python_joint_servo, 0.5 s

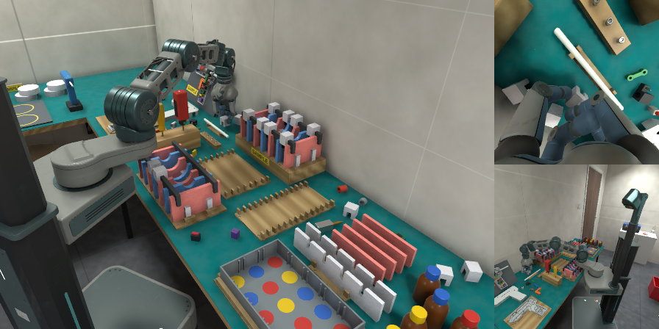R joints 30 -30 63 48 0 69 -63, 735 -79 45, 0 0 -100, 45 90 0, 32, tips 0 -25 158, -13 0 132, 0 27 158, 23 0 97. Torso joints 531. Base. Camera -512 -785 699, 77 37 -53, 44 -90 1
arm.servo_j([0.523, -0.530, 1.105, 0.837, -0.001, 1.197, -1.100])
arm.gripper.move(0.032)
arm.move_thumb(0.000, -0.025, 0.158)
arm.move_index(-0.013, 0.000, 0.132)
arm.move_middle(0.000, 0.027, 0.158)
arm.move_ring(0.023, 0.000, 0.097)
torso.move(0.531)
base.move(0.000, 0.000, 0.000)

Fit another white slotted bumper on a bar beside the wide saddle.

arm.servo_j([0.791, -0.834, 0.802, 1.255, 0.004, 1.087, -0.765])
arm.gripper.move(0.030)
arm.move_thumb(0.000, -0.024, 0.157)
arm.move_index(-0.016, 0.000, 0.130)
arm.move_middle(0.000, 0.026, 0.157)
arm.move_ring(0.023, 0.000, 0.098)
